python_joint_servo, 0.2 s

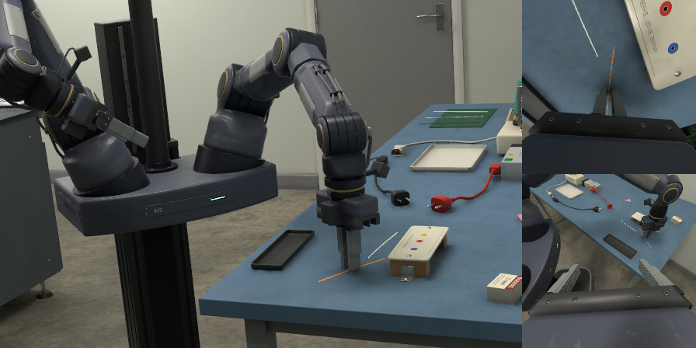R joints 14 15 -4 101 35 75 58, 430 -189 1099, 6 80 -59, 100 -3 6, 110. L joints -10 74 -3 40 -18 70 115, 666 101 866, 0 0 -100, 99 17 0, 9. Torso joints 542. Camera 1897 -607 1373, -89 40 -23, 43 90 -9
right.servo_j([0.237, 0.267, -0.072, 1.762, 0.619, 1.300, 1.018])
right.gripper.move(0.110)
left.servo_j([-0.171, 1.299, -0.055, 0.690, -0.311, 1.226, 2.010])
left.gripper.move(0.009)
torso.move(0.542)

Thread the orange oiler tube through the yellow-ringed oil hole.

left.servo_j([-0.168, 1.306, -0.056, 0.691, -0.311, 1.215, 2.010])
left.gripper.move(0.010)
